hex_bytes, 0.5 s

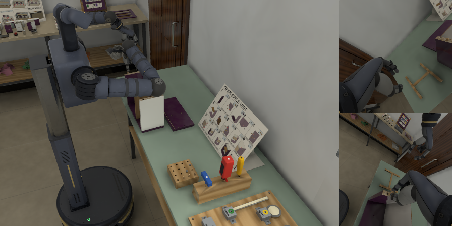R -244 955 1616, 0 100 0, -15 0 99, 0, tips 15 34 125, 16 53 126, 6 44 72, -10 41 64, -21 39 57. L -255 925 1852, 0 100 0, -99 0 -14, 36, tips 15 -21 124, 23 -72 125, 6 -72 125, -10 -40 66, -22 -39 60. Base. Camera 2086, 0 63 78, 100 -1 0

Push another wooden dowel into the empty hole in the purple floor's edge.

7F481988C800800800FF4800800800800800800800800800800800800800800800800800800800800800A10800800800800800800800800800800800800800800800800800800
